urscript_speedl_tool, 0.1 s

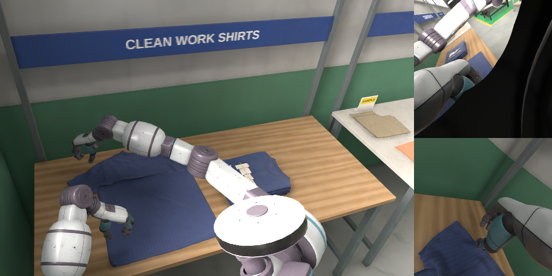R -496 1145 1232, -7 100 3, -94 -8 32, 35, tips 21 30 153, 30 85 154, 5 86 154. L -256 1135 807, 0 100 0, -93 0 -36, 34, tips 22 -31 153, 30 -85 155, 6 -85 155. Base. Camera 1262, 5 62 78, 100 -8 0

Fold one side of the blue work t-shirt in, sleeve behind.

speedl(in_tool([0.000, 0.000, 0.000, 0.00, 0.00, 0.00]), a=5) # right
rq_move(181) # right
set_thumb([0.000, 0.000, 0.000]) # right
set_index([0.000, 0.000, 0.000]) # right
set_middle([0.000, 0.000, 0.000]) # right
speedl(in_tool([0.000, 0.000, 0.000, 0.00, 0.00, 0.00]), a=5) # left
rq_move(182) # left
set_thumb([0.000, 0.000, 0.000]) # left
set_index([0.000, 0.000, 0.000]) # left
set_middle([0.000, 0.000, 0.000]) # left
set_base([-0.010, -0.034, 0.26])
